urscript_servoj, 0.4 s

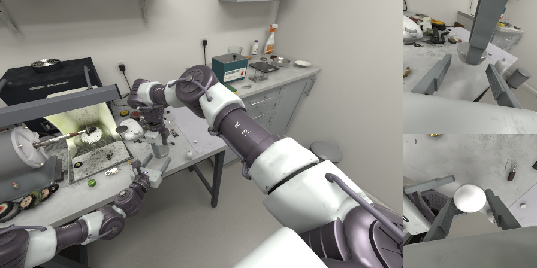R joints 98 6 -127 51 -66 28 -86, 645 -140 74, 0 0 -100, 71 -71 0, 65. L joints 64 14 -121 80 40 -22 -107, 625 -120 55, 70 -70 -14, -71 -71 0, 77. Torso joints 703. Camera 129 -42 621, 64 -38 -67, -51 -86 0
servoj([1.7164, 0.1015, -2.2154, 0.8890, -1.1439, 0.4952, -1.5077]) # right
rq_move(95) # right
servoj([1.1199, 0.2455, -2.1078, 1.3952, 0.6951, -0.3882, -1.8700]) # left
rq_move(67) # left
set_torso([0.703])

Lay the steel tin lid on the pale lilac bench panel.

servoj([1.7171, 0.1027, -2.2143, 0.8911, -1.1442, 0.4944, -1.5071]) # right
rq_move(123) # right
servoj([1.1106, 0.1737, -2.0758, 1.2621, 0.6338, -0.3502, -1.8081]) # left
